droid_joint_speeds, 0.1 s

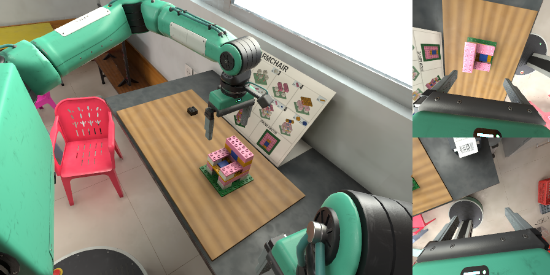R joints 115 69 -91 122 -71 104 -125, 443 -334 268, 0 0 -100, 0 -100 0, 110. L joints 105 28 -95 99 102 -90 -10, 572 83 204, 1 1 -100, -99 -17 -2, 110. Torso joints 606. Base. Camera 288 -346 642, 34 64 -69, 92 -39 8

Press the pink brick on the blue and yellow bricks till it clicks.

[0.00, 0.00, 0.00, 0.00, 0.00, 0.00, 0.00, 0.00, 0.14, 0.12, 0.12, 0.25, 0.16, -0.13, 0.16, 0.00, 0.000, 0.000, 0.000, 0.00]
